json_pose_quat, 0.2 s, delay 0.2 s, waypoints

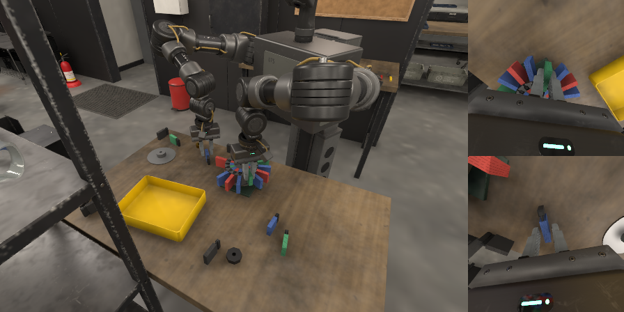R 409 -108 38, 0 0 -100, 94 -34 0, 25. L 394 163 100, 0 0 -100, 96 -29 0, 11. Base. Camera 768 651 641, -43 -67 -60, -83 55 -1
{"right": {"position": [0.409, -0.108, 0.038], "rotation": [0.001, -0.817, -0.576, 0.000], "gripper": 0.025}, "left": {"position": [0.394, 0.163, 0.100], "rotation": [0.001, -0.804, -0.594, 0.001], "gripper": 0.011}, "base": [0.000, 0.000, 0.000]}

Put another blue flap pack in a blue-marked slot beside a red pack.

{"right": {"position": [0.409, -0.108, 0.028], "rotation": [-0.001, -0.815, -0.579, 0.002], "gripper": 0.000}, "left": {"position": [0.394, 0.163, 0.081], "rotation": [-0.002, -0.806, -0.592, 0.001], "gripper": 0.000}}
